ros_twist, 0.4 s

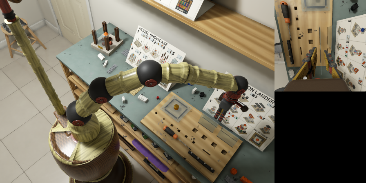R 649 -419 214, 0 1 -100, 99 17 0, 22. Base. Camera -80 -640 1298, 35 47 -81, 79 -61 -1

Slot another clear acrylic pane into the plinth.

twist: {linear: {x: 0.026, y: -0.199, z: -0.089}, angular: {x: 0.01, y: -0.01, z: -0.04}}
gripper: {position: 0.022}
cmd_vel: {linear: {x: 0.000, y: 0.000}, angular: {z: 0.000}}
